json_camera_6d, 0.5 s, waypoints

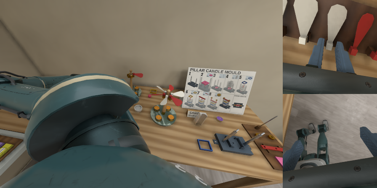R 480 153 -81, 0 76 65, 49 57 -66, 110. L -373 73 691, 1 76 65, -99 -8 10, 22. Base. Head 61 41. Camera 1359, 0 -76 -65
{"right": {"position": [0.480, 0.153, -0.081], "rotation": [0.873, -0.318, 0.370, 0.488, 0.570, -0.661], "gripper": 0.110}, "left": {"position": [-0.373, 0.073, 0.691], "rotation": [-0.128, 0.644, -0.754, -0.992, -0.079, 0.101], "gripper": 0.022}, "base": [0.000, 0.000, 0.000], "head": [1.061, 0.711]}

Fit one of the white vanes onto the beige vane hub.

{"right": {"position": [0.480, 0.154, -0.081], "rotation": [0.873, -0.318, 0.369, 0.488, 0.570, -0.661], "gripper": 0.110}, "left": {"position": [-0.372, 0.078, 0.695], "rotation": [-0.128, 0.644, -0.754, -0.992, -0.079, 0.101], "gripper": 0.007}, "base": [0.000, 0.000, 0.000], "head": [1.060, 0.711]}
